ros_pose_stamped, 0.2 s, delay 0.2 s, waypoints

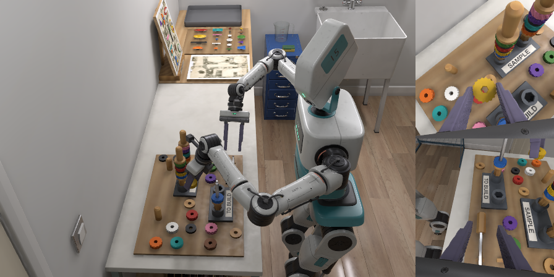R 403 -120 138, 6 64 -76, 99 -10 -1, 52. L 560 132 174, 32 -21 -92, -55 -84 0, 48. Base. Camera 386 1319 1335, 7 -78 -62, -100 -6 -4
right_pose: {position: {x: 0.4032, y: -0.1204, z: 0.1385}, orientation: {x: -0.697, y: -0.629, z: -0.253, w: 0.233}}
right_gripper: {position: 0.0516}
left_pose: {position: {x: 0.5602, y: 0.1317, z: 0.1745}, orientation: {x: 0.940, y: -0.280, z: 0.186, w: 0.054}}
left_gripper: {position: 0.0482}
base: {forward: 0.0000, left: 0.0000, turn_left: 0.000}

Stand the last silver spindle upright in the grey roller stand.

right_pose: {position: {x: 0.4019, y: -0.0973, z: 0.0993}, orientation: {x: -0.671, y: -0.645, z: -0.264, w: 0.253}}
right_gripper: {position: 0.0495}
left_pose: {position: {x: 0.5252, y: 0.1385, z: 0.2098}, orientation: {x: 0.954, y: -0.232, z: 0.184, w: 0.045}}
left_gripper: {position: 0.0384}
